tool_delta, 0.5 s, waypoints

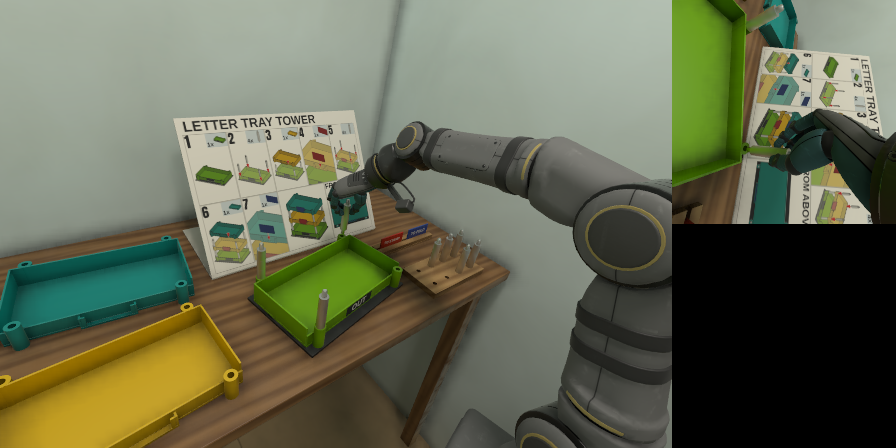R 63 334 620, 7 89 45, -99 3 10, 8, tips 12 29 105, 18 50 104, 2 50 103. Camera 450, 6 51 86, 99 -12 0

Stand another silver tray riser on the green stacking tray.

R504500507500500500492t500508498i500496500m500497498
